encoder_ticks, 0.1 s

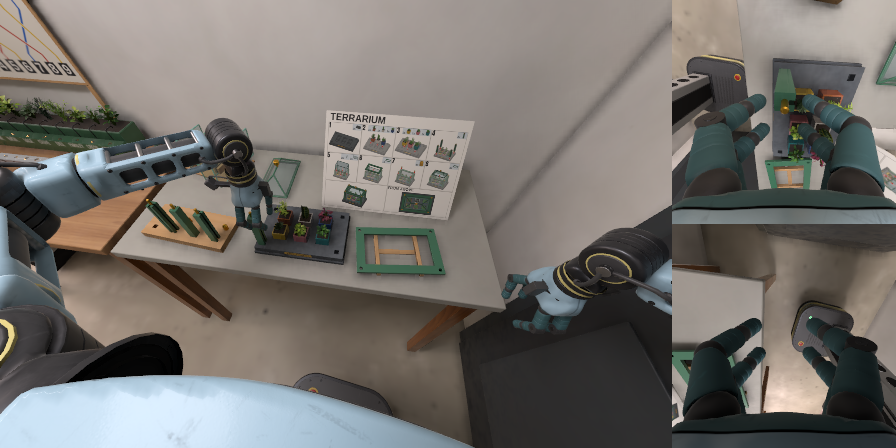R joints 96 78 -114 121 -99 73 30, 385 -317 120, 1 0 -100, -97 -23 -1, 46, tips 19 -31 131, 19 31 131, -19 30 131, -19 -30 131. L joints 77 68 -85 108 -97 84 49, 447 306 150, 0 0 -100, 99 15 0, 36, tips 19 26 130, 19 -26 131, -19 -25 131, -19 24 131. Torso joints 765. Base. Head 15 53. Camera 125 19 636, 58 15 -80, 26 -97 0
3141,2939,751,3428,925,2884,2393,46,19,-31,131,19,31,131,-19,30,131,-19,-30,131,2921,2823,1077,3279,942,3005,2606,36,19,26,130,19,-26,131,-19,-25,131,-19,24,131,765,0,0,2048,2217,2651

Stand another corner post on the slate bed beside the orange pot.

3141,2940,751,3428,924,2884,2393,45,19,-31,131,19,31,131,-19,30,131,-19,-30,131,2961,2834,1111,3289,981,3067,2601,37,19,26,131,19,-26,131,-19,-25,131,-19,25,131,765,0,0,2048,2217,2651
